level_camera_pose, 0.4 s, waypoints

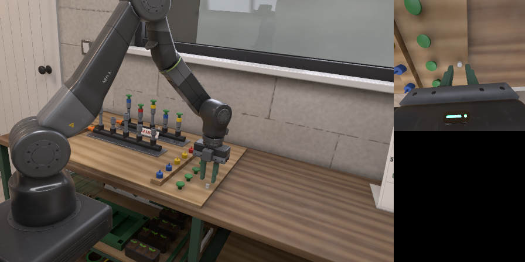R 82 455 818, 0 100 0, 91 0 -41, 29. Base. Camera 508, 3 34 94, 100 -10 0
R521614455500600500591500459029 B500500500

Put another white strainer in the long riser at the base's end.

R520619455
